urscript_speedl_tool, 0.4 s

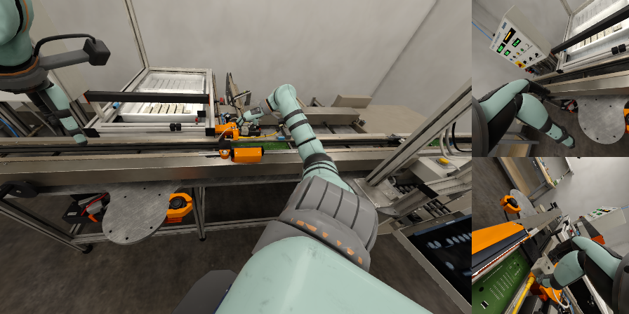R 68 387 577, -21 96 18, -96 -17 -21, 27, tips 13 17 104, 17 57 106, 3 57 105. L -279 179 234, 0 100 0, 79 0 -61, 81, tips 13 10 103, 18 -89 104, 3 -90 105. Camera 587, 6 69 72, 100 -8 0

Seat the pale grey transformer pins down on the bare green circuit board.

speedl(in_tool([0.041, 0.022, 0.124, 0.01, 0.04, 0.07]), a=5) # right
rq_move(217) # right
set_thumb([-0.004, 0.000, 0.000]) # right
set_index([0.000, 0.000, 0.000]) # right
set_middle([0.000, 0.000, 0.000]) # right
speedl(in_tool([0.001, -0.001, 0.001, 0.00, 0.00, 0.00]), a=5) # left
rq_move(0) # left
set_thumb([0.000, 0.000, 0.000]) # left
set_index([0.000, 0.000, 0.000]) # left
set_middle([0.000, 0.000, 0.000]) # left
